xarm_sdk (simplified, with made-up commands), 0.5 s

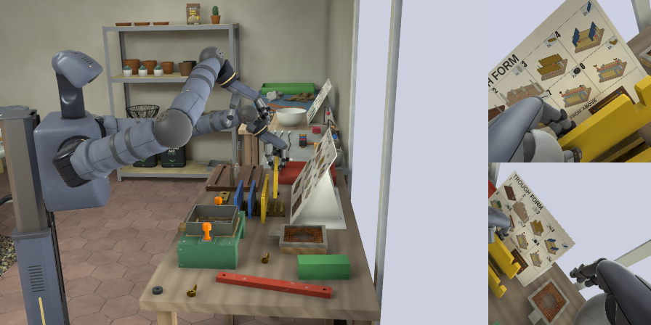R 572 -149 394, 0 0 -100, 100 0 0, 96, tips 15 -12 123, 21 106 124, 4 106 125, -13 107 122, -28 104 102. L 734 77 166, 1 0 -100, -94 33 0, 7, tips 15 -35 124, 24 -58 125, 6 -57 126, -9 -40 58, -21 -40 53. Base. Camera 237 -1576 704, 21 93 -29, 97 -23 -2
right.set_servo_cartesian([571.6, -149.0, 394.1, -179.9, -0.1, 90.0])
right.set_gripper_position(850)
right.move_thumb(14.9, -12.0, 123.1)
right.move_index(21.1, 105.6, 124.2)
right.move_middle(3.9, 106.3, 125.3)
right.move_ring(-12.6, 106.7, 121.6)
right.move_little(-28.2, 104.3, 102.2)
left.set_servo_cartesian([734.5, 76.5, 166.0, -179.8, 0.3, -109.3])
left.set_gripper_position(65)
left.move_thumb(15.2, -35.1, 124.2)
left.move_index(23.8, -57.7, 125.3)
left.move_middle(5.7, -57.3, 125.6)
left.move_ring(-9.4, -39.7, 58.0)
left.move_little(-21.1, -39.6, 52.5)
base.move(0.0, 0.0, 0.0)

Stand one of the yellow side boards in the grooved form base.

right.set_servo_cartesian([571.3, -148.1, 394.2, -180.0, 0.0, 90.0])
left.set_servo_cartesian([732.4, 191.9, 211.3, -179.7, 1.2, -109.2])
left.set_gripper_position(0)
left.move_thumb(16.3, -47.8, 120.0)
left.move_index(22.7, -51.5, 123.3)
left.move_middle(5.4, -50.2, 122.5)
left.move_ring(-10.4, -41.2, 56.5)
left.move_little(-20.9, -40.3, 51.6)
